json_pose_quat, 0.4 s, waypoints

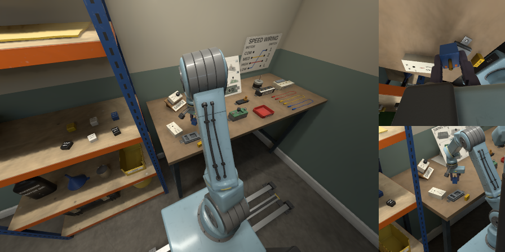R 512 -98 86, 0 0 -100, -80 -60 0, 29. Camera 13 151 595, 64 -29 -71, -42 -91 0
{"arm": {"position": [0.512, -0.098, 0.086], "rotation": [0.001, -0.895, 0.446, 0.002], "gripper": 0.029}}

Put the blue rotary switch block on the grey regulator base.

{"arm": {"position": [0.478, -0.082, 0.085], "rotation": [0.002, -0.779, 0.627, 0.003], "gripper": 0.018}}
